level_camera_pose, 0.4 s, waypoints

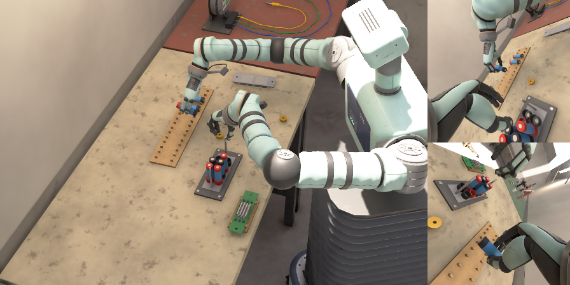R -144 1306 1436, -28 95 11, -33 1 -94, 15, tips 13 25 104, 17 53 105, 3 53 105. L -31 1266 1272, -1 100 0, 76 1 -65, 30, tips 13 -18 105, 18 -61 106, 4 -61 105. Base. Camera 1422, -3 71 70, 100 5 0
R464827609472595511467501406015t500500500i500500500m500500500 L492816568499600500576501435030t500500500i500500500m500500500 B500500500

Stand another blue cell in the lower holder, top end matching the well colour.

R476811601428569510480494402000t502516494i500487496m500494498 L491795577500600500560500420030t500501500
